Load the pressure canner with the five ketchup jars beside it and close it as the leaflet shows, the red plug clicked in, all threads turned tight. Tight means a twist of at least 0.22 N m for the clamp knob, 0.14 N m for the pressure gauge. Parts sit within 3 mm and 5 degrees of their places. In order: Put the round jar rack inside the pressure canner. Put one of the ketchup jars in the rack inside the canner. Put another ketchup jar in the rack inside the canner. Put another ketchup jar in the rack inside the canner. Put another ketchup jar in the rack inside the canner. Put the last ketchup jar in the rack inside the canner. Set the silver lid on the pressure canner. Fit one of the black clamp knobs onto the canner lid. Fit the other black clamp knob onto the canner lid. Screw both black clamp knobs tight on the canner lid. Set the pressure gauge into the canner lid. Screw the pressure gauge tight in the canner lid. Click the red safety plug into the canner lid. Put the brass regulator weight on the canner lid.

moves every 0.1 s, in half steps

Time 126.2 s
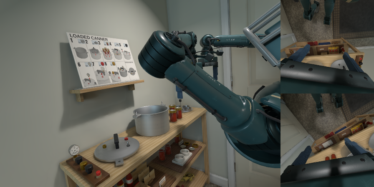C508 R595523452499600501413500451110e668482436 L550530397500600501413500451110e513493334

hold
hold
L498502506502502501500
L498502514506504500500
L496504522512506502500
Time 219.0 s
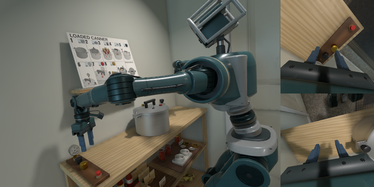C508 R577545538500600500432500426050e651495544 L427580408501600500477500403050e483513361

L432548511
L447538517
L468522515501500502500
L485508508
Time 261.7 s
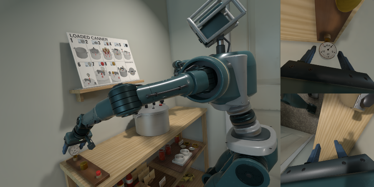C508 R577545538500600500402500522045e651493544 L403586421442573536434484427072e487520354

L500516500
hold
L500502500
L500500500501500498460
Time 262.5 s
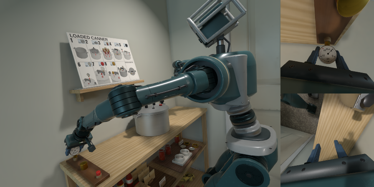C508 R577545538500600500402500522045e651493544 L403588422443573537434484427049e486521354

L500500500500500500490
L500500500500500500490
L500500500500500500490
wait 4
L504476501
L511452505
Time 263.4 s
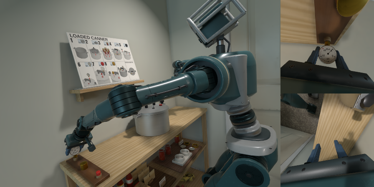C508 R576545538500600500402500522045e651493544 L403586422443573536434484427048e487520354

L528432517
L546424528
L560428537
L570436544
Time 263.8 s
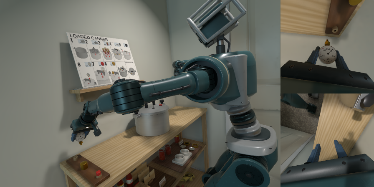C508 R577545538500600500402500522045e651493544 L413571427442573536434484427048e489517349

L575444550
L578446553500502500500
Re500502500 L579452555e492484512
Re501496498 L579456557
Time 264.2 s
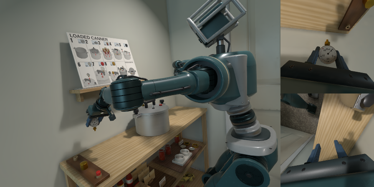C508 R577545538500600500402500522045e651493544 L430559439443573537433484427048e489514349

L577460563
L578466566
R500500500 L578470567498502499500
L577474569
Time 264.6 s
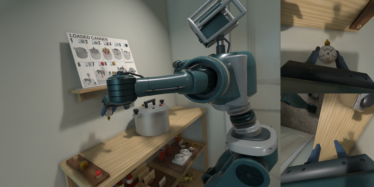C508 R577545538500600500402500522045e651492544 L445552451443573537433484427048e484511358

L577478571
L576482573e481478578
L575486575
L575490577500502500500
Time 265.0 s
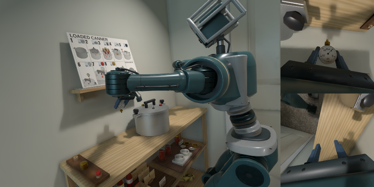C508 R577545538500600500402500522045e651492544 L464547469443574537432484428048e480507376

L572492580
L569494582
L569496582
L567496583
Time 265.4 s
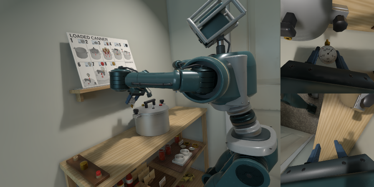C508 R577545538500600500402500522045e651492544 L479546487444574537432484428048e480505398

L564496584500502500500
L560498583
L553498573
L541498558
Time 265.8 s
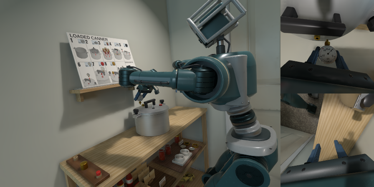C508 R577545538500600500402500522045e651492544 L492545505444574537432484429048e487504419

L522498536
L510498516
hold
hold
